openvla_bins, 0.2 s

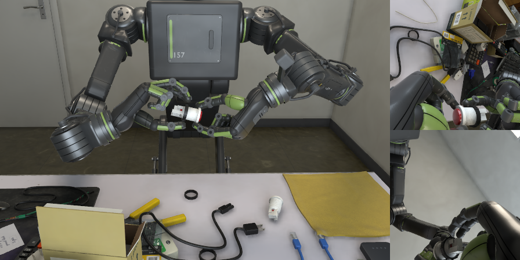R -27 -39 695, 97 20 12, 19 -98 7, 41, tips 15 18 125, 24 74 126, 6 74 125, -10 42 60, -22 40 55. L 11 -28 697, -93 -6 35, 15 -97 21, 15, tips 14 -25 124, 15 -66 125, 7 -45 63, -10 -43 56, -22 -42 51. Camera 499, 1 -91 -42

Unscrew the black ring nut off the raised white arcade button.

128 127 128 210 145 139 113 128 128 127 128 128 127 128 128 128 128 128 128 128 128 128 128 127 128 45 111 118 1 129 128 128 128 128 128 128 128 128 128 128 128 128 128 128
